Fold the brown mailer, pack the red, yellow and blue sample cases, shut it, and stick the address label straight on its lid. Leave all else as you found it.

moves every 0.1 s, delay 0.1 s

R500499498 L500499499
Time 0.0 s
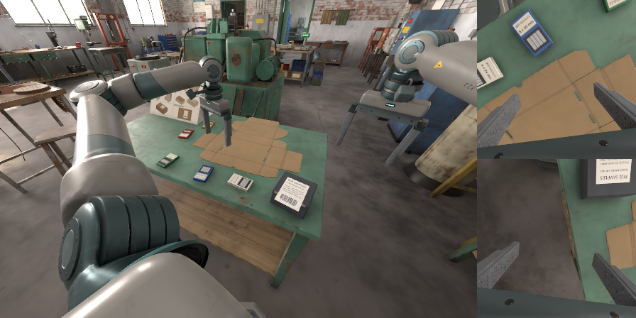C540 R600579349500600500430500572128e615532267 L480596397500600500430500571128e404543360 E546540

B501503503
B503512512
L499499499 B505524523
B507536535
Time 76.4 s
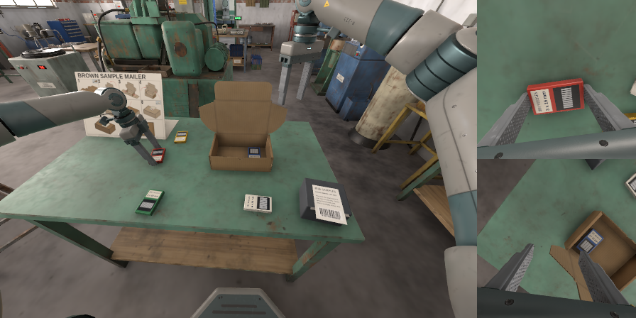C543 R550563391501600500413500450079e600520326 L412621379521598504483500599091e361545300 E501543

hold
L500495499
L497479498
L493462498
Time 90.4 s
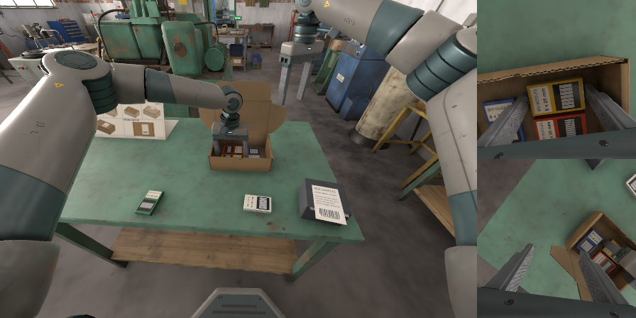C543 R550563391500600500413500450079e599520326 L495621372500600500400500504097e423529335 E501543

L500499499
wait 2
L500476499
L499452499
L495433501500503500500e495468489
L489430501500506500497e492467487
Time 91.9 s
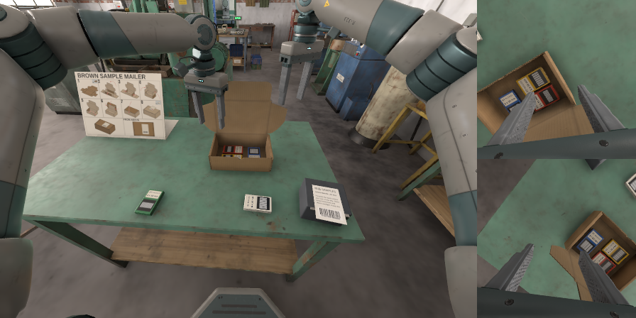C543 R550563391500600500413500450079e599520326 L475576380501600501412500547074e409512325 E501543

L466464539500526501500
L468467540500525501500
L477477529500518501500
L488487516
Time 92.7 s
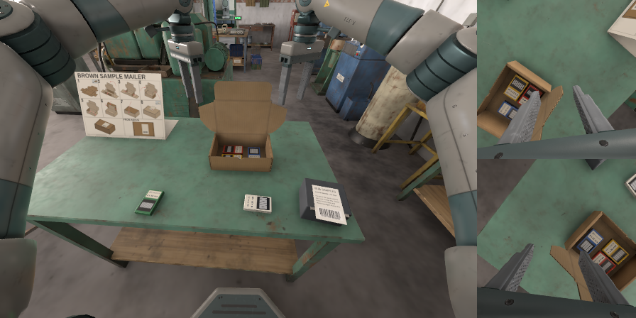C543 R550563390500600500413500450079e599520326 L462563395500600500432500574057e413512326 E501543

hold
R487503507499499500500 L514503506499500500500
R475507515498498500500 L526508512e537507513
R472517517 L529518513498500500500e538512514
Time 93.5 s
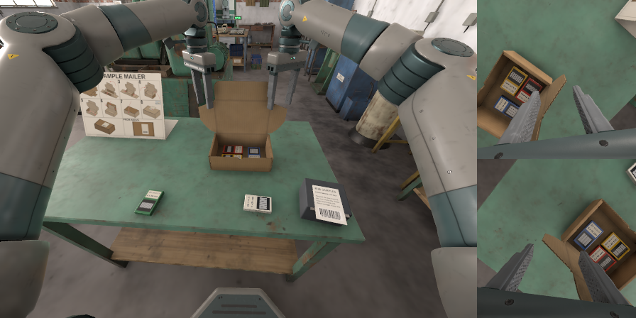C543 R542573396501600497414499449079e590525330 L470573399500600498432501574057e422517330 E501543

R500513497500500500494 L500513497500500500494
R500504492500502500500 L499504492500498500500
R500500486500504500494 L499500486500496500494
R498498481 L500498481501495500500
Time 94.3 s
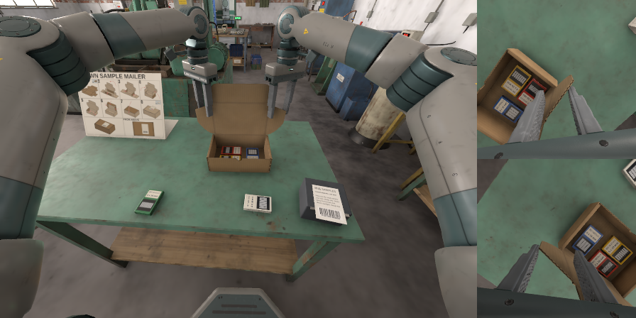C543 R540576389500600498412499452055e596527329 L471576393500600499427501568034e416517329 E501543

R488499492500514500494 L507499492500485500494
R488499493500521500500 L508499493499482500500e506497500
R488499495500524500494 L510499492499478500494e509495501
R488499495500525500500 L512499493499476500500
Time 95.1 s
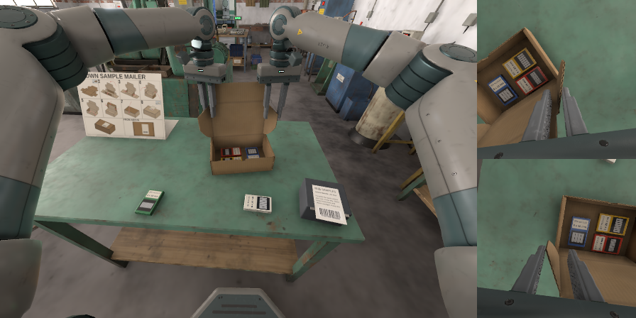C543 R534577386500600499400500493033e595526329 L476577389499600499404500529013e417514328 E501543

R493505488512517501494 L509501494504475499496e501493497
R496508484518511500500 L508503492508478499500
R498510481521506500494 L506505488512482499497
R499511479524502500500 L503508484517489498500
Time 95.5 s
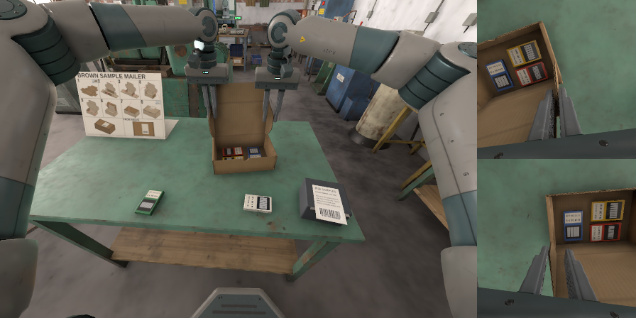C543 R532579382501599514401500511021e600525327 L478577387500600504400500503004e416511327 E501543

R498513479524501500494e529500487 L501510481521494498497
R498515480525500500500 L500513479524498498500
R498517482524500499494 L499516480524500498500
R498518484524499499500 L499519481524501498500
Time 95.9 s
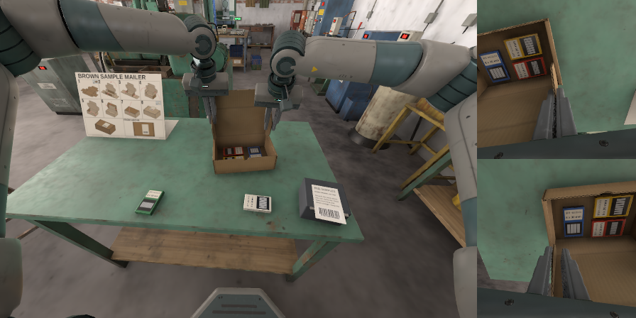C543 R532584376503590544401497512010e611525323 L478580381499595532400501495002e405505320 E501543

R498519486524499499497 L499522483523501498500
R499520487524499499500 L500525484523501497504
R499521488525500499497 L500527484521501497500
R499521489525500500500 L500529486520502497500
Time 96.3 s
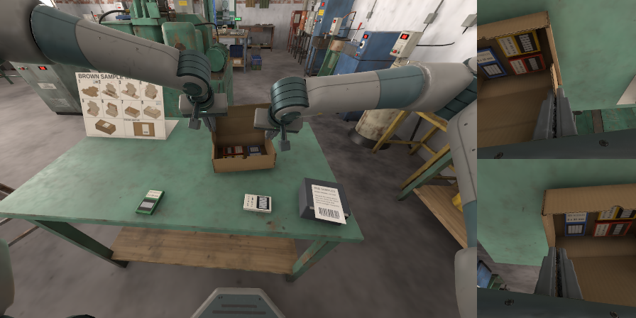C543 R531590372503574568401495510002e613530323 L478585376500581559400503496003e400504318 E501543

R500521491523501499500 L500531488521501498500e501525515
R500515494515501499500 L500531489521501498500e507530519
L500531490519501498500e511534522
R500501498501501499504 L500525492513501498500
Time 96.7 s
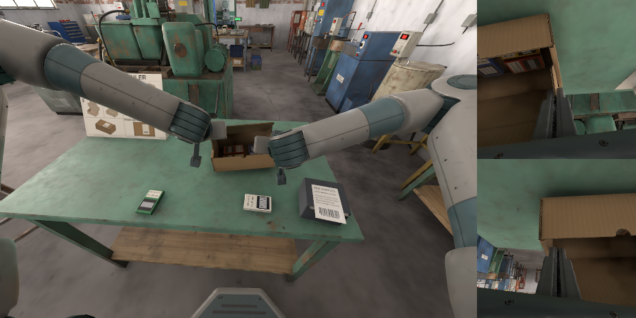C543 R531596369503557582401493508002e610538327 L478591373502561579400507498003e402511322 E501543

hold
hold
hold
hold
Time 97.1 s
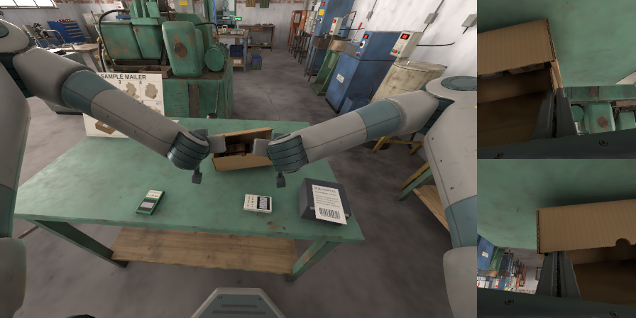C543 R531597369503557582401494508002e610538327 L478593371504554584401510498003e403516324 E501543

hold
L500510499
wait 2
R502503498500502503500 L502507501497502506500
R502508496500504506500 L504505502498504508500
R503514495500505508500 L505502504499505509500
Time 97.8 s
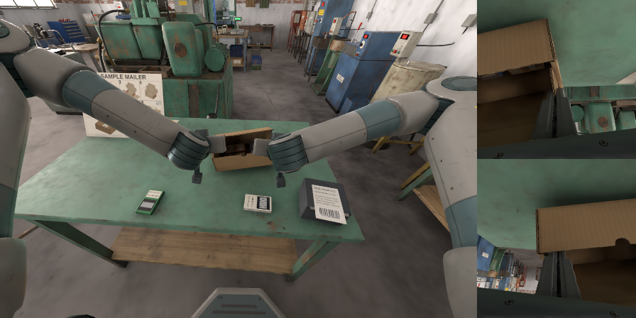C543 R531597369503557582401493509002e610538327 L479593372504554584400509499003e403516325 E501543

R503516495500505508500 L505500505500505509500
R503515495500505507500 L505499506501505509500
R502514495500505507500 L505499505501505508500
R502510496 L504499503501504507500
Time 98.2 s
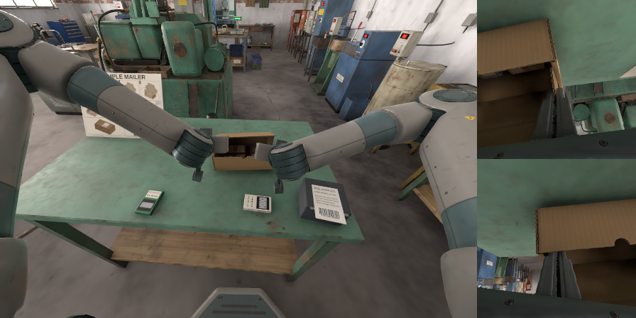C543 R532603367502557582403482514002e612545326 L481593373503555584400499504002e406513324 E501543

R501507497500502503500 L503499502
R501503498500501502500
hold
hold
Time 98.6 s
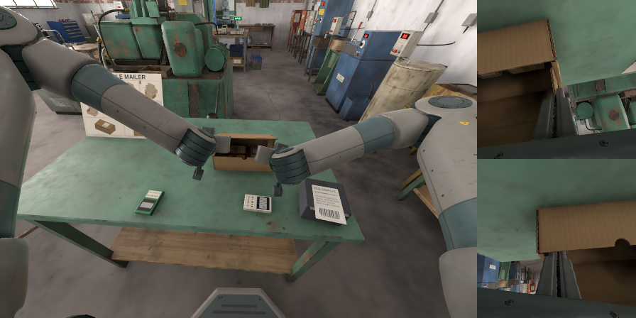C543 R533604367501557582403480516002e613547326 L482593374503555584400496506002e408513325 E501543

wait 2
R499500498499500500490 L500500498500501501490
R498499497499500500510 L500500497500501501510
R497498496499500500506 L500500497500501501507
R497495495498500499500 L499499495499500501508
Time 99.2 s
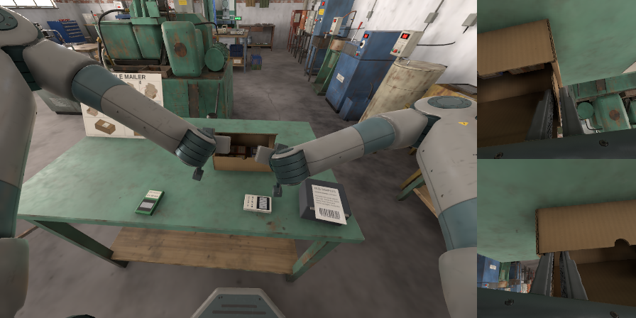C543 R532604366501558582403480516006e612547326 L482594373503555584400496507008e408513325 E501543

R499487489494497496508 L498495484493499500500e498486492
R501477481489493492512 L498490471485498499511e493475484
R503469475485491489500 L496486461479498499500e486468477
R506467472483490488500 L493485459477499500500e480470475
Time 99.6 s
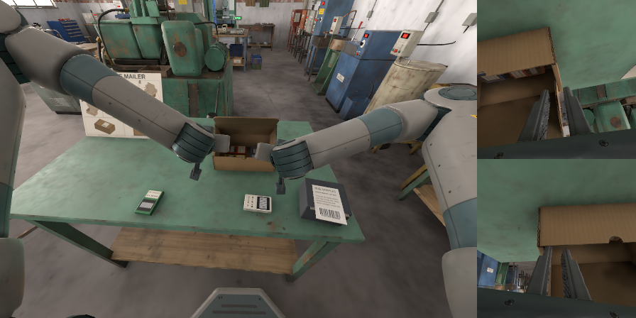C543 R532599361501565576402488512017e613538325 L481591366502565576400497506025e406506321 E501543

R516470477481491489500 L483488469479504504500e471477472
R528475484480493492505 L474492481483510508494e464485472
R539481496478495496500 L470491491486515512500
R544485510478497501503 L472488495489518514492
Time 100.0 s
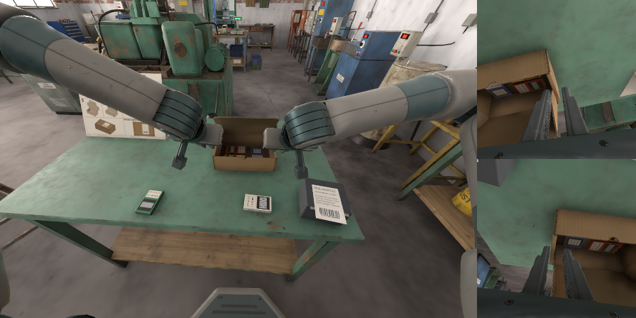C543 R540590356503580561400500505022e622527317 L474588359503579561401492515019e396500312 E501543

R536487529478497504500 L482479496493520514500
R524488546478498506500 L493472497495521514497
R510490558479497507500 L501465497497521514500
R501493563480498507500e478505519 L504462498497521514500e503478483
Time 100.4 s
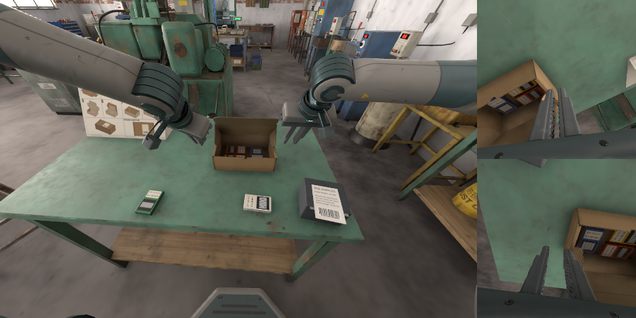C543 R549587366498591541400497502025e630528310 L470582358503583555409480535008e390496306 E501543

R493499563482498507500 L505462497498521514500e504479484
R486504562483498507508 L506461497498522513500e505481485
R480508560485498507500 L507462496499521513500
R476512558486499507509 L509465497499521513493
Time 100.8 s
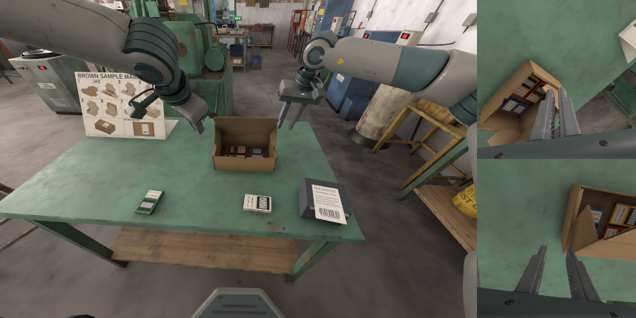C543 R547586386489597520401489502033e621529318 L472570357503585552424468556008e391489300 E501543

R468517552488499506500 L514470498500521514500
R459522543489500505512 L520474499501521514500
R449527528493500504500 L528480500503521514500
R442531515496500502516 L534485501504521514500
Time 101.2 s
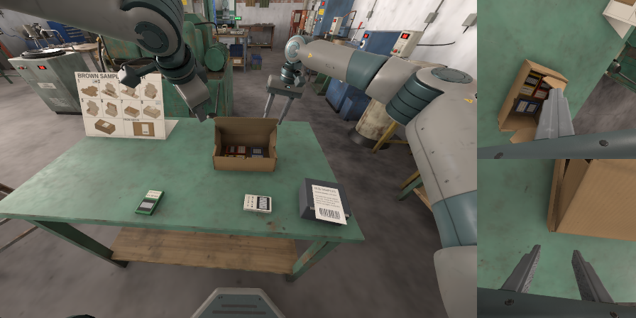C543 R534593404481598503402481503055e595537332 L478560357502585552448456573000e397483298 E501543

R439533504498500501500 L538489502505521514500e539488511
R439532500499500501515 L541490502506521514500e540489510
R455524499499500501500 L542491502506521513500e540490510
R474513498500500500504 L542492502506521513500e539493510
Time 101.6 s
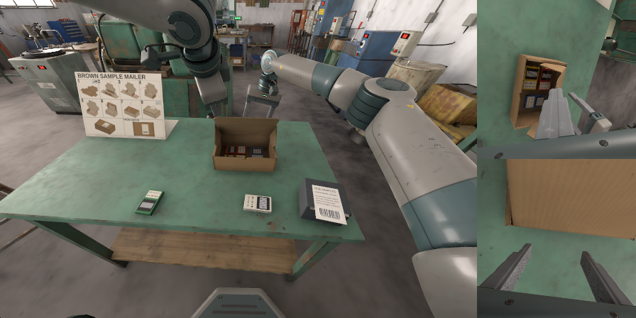C543 R515603406479598500402479503086e580543336 L490556358501583556474446580000e410479301 E501543

L542492503506521513500e539494509
L541493502506520513500
R500499499 L531494501505515510500
hold
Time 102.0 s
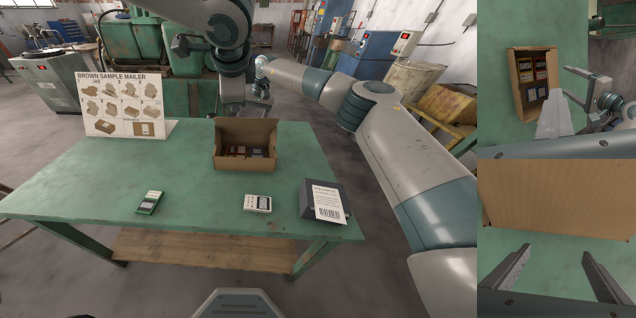C543 R513605406480598501402480503090e577543337 L503554359502579561500439579000e422476303 E501543

hold
hold
hold
hold
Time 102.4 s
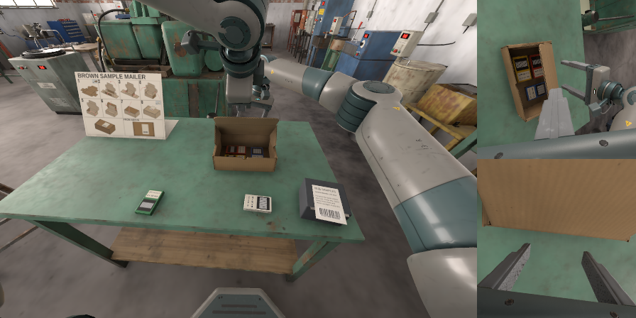C543 R513605406480598501402480504090e578543337 L505554359503579562504438578000e423476303 E501543

hold
hold
R501499498
hold
L500499499
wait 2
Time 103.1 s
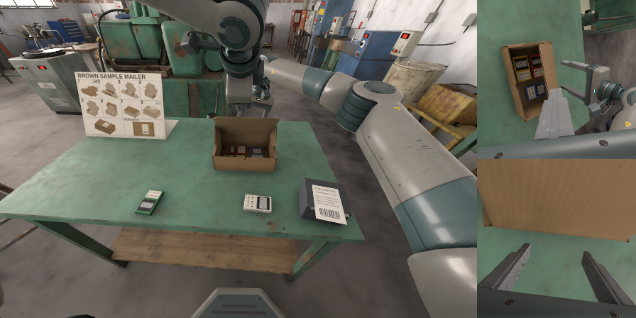C543 R513605405480598501402480503090e578543337 L505554359503579562503438578000e423476303 E501543

R500505494 L500506499502500500500
R500512489 L500513498504500500500
R500517485 L500520498505500500500
R499517484 L500520498506500499500
R499513486 L500515498
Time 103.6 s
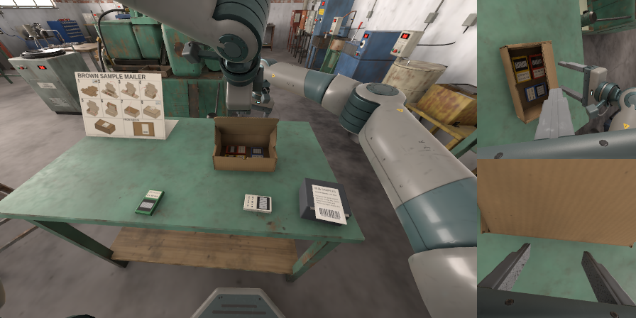C543 R513608403480598501402480504090e582545336 L505558359503576565503435576000e424477304 E501543

R499508488
L500507500502500500500
L500509501502500500500
R500500498 L500514497503500500500
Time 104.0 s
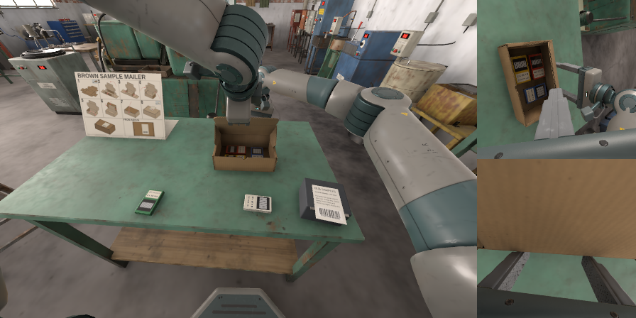C543 R513611399480598501402480503090e584546336 L505562359503574568503432574000e425478306 E501543

L499519493504500500500
L499525490505500500500e513505508
R500500498 L499528488505500500500
L499531488506500500500
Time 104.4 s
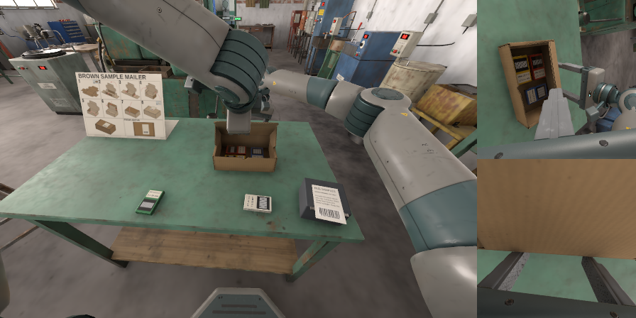C543 R513611400480598501402480503090e584547337 L505566357503571571503429571000e428479307 E501543

L499533489507500500500
L500536490508500500500
L500536492509500500500
L500536495509500500500
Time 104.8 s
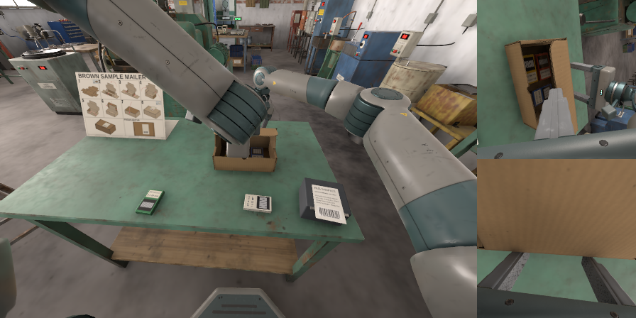C543 R513611400480598501402480504090e584546336 L504576352504564577503423564000e437483312 E501543

L500535498509500500500
L500534504507500500500e527529523
L500529508503500500500e517525519
L500508502495500500500e494503502
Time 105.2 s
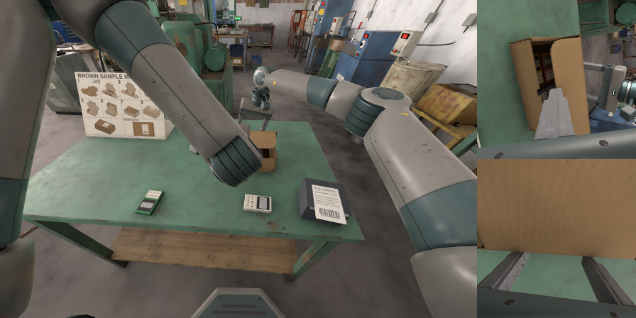C543 R513611400479598501402479504090e584546336 L504588351504557582503418557000e447491319 E501543

L499484493486499501500
L498465485479499501500
L498457483476500501500
L500457489475500500500
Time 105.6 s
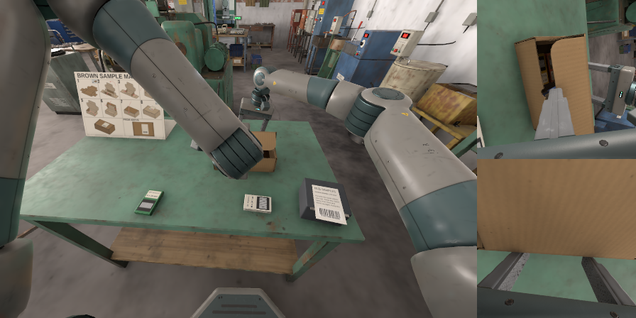C543 R513612399480598501402479504090e584546336 L504586350502566575503425566000e440486315 E501543

L501460496475500500510
L502463503475500500508
L502466507475500500504
L502475510475501500500
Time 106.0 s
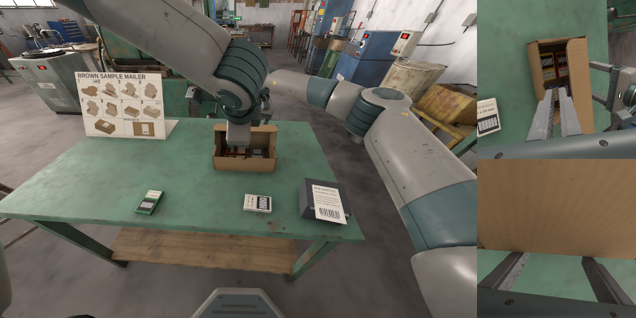C543 R513611399480598501402480504090e584546336 L504573349501584555503445584006e427480308 E501543

L501485514475501500524
L501496518475501501500
L501503520476500501540e510531529
L501508522476500501540e517533530
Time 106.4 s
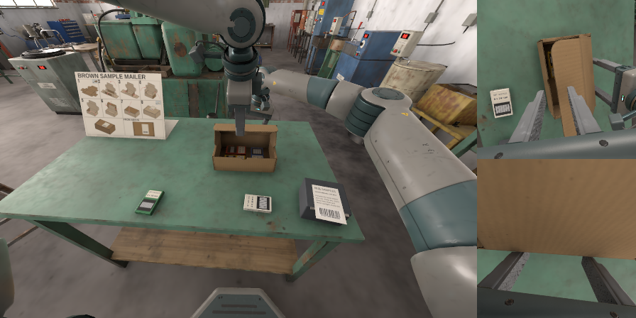C543 R513611399480598501402480503090e584546336 L504567353501596529504471596039e423486312 E501543

L501508520477500501540e520533528
L501506514484500500540
L501503507491500500537
hold
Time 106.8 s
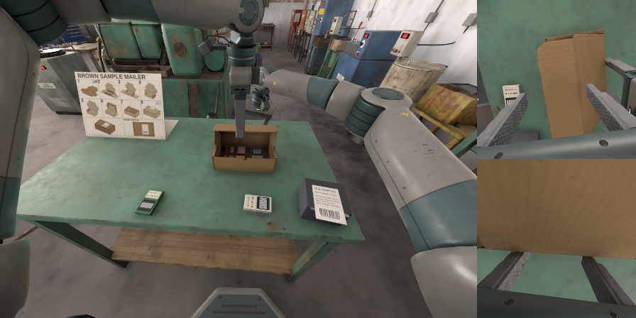C543 R513612399480598501402480504090e584546336 L505569360500600503504497600118e428496321 E501543

L500499499
hold
hold
hold
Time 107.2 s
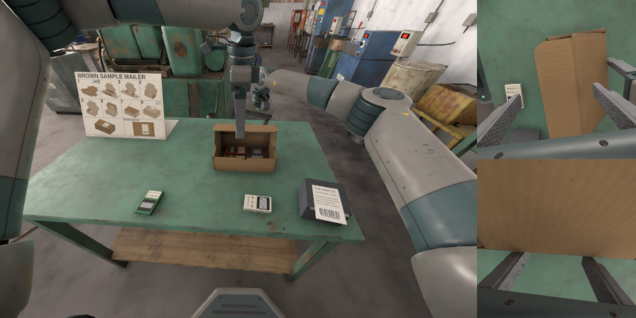C543 R513612399480598501402480504090e585546336 L505570361500600500504500600124e429497322 E501543

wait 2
R500499497 L500516500502500500500
R500499496 L499533500503500500500
L499546495e496517510
L499549489e496516509
